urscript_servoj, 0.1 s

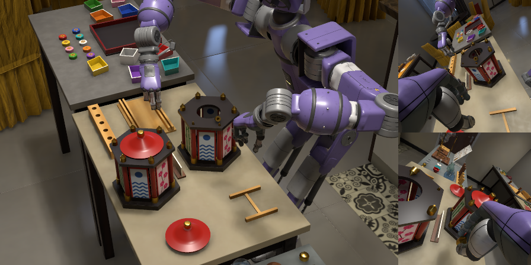R joints 134 48 -119 106 114 -38 -26, 490 -99 156, 0 0 -100, 34 94 0, 11, tips 15 33 124, 24 59 126, 7 58 125, -10 42 56. L joints 108 95 -74 123 121 -70 -45, 347 293 222, 0 0 -100, -34 94 0, 31, tips 15 -24 125, 24 -70 125, 6 -70 126, -10 -41 66. Torso joints 445. Base. Camera 977 1423 1270, -31 -73 -61, -92 40 -2
servoj([2.3323, 0.8409, -2.0735, 1.8555, 1.9926, -0.6644, -0.4466]) # right
rq_move(226) # right
set_thumb([0.015, 0.033, 0.124]) # right
set_index([0.024, 0.059, 0.126]) # right
set_middle([0.007, 0.058, 0.125]) # right
set_ring([-0.010, 0.042, 0.056]) # right
servoj([1.8831, 1.6664, -1.2961, 2.1506, 2.1097, -1.2195, -0.7824]) # left
rq_move(173) # left
set_thumb([0.015, -0.024, 0.125]) # left
set_index([0.024, -0.070, 0.125]) # left
set_middle([0.006, -0.070, 0.126]) # left
set_ring([-0.010, -0.041, 0.066]) # left
set_torso([0.445])
set_base([0.000, 0.000, 0.0000])

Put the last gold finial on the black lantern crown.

servoj([2.4358, 0.7513, -2.1277, 1.9590, 1.9308, -0.5915, -0.2337]) # right
rq_move(255) # right
set_thumb([0.016, 0.041, 0.122]) # right
set_index([0.023, 0.054, 0.124]) # right
set_middle([0.006, 0.055, 0.124]) # right
servoj([1.9226, 1.6670, -1.3269, 2.1508, 2.1096, -1.2256, -0.7799]) # left
rq_move(172) # left
set_thumb([0.015, -0.023, 0.125]) # left
set_torso([0.444])
